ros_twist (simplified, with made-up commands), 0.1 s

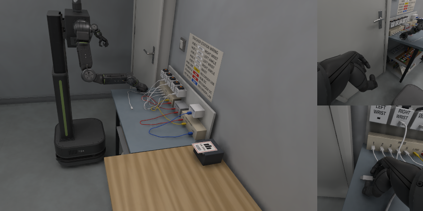R 502 -262 -1, 17 49 -86, 95 -32 1, 12, tips 14 22 90, 14 57 91, 5 36 62, -8 34 56, -18 32 51. L 270 317 181, -14 -51 -85, -96 26 0, 11, tips 14 -23 90, 14 -56 91, 5 -36 62, -9 -34 56, -18 -33 50. Base. Camera 4 -1889 843, 32 81 -49, 94 -32 10

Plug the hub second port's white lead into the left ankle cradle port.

right_twist: {linear: {x: 0.003, y: -0.004, z: 0.012}, angular: {x: 0.00, y: 0.00, z: 0.00}}
right_gripper: {position: 0.012}
right_thumb: {thumb_x: 0.000, thumb_y: 0.000, thumb_z: 0.000}
right_index: {index_x: 0.000, index_y: 0.000, index_z: 0.000}
right_middle: {middle_x: 0.000, middle_y: 0.000, middle_z: 0.000}
right_ring: {ring_x: 0.000, ring_y: 0.000, ring_z: 0.000}
right_little: {little_x: 0.000, little_y: 0.000, little_z: 0.000}
left_twist: {linear: {x: 0.000, y: 0.000, z: 0.000}, angular: {x: 0.00, y: 0.00, z: 0.00}}
left_gripper: {position: 0.010}
left_thumb: {thumb_x: 0.000, thumb_y: 0.000, thumb_z: 0.000}
left_index: {index_x: 0.000, index_y: 0.000, index_z: 0.000}
left_middle: {middle_x: 0.000, middle_y: 0.000, middle_z: 0.000}
left_ring: {ring_x: 0.000, ring_y: 0.000, ring_z: 0.000}
left_little: {little_x: 0.000, little_y: 0.000, little_z: 0.000}
cmd_vel: {linear: {x: 0.000, y: 0.000}, angular: {z: 0.00}}
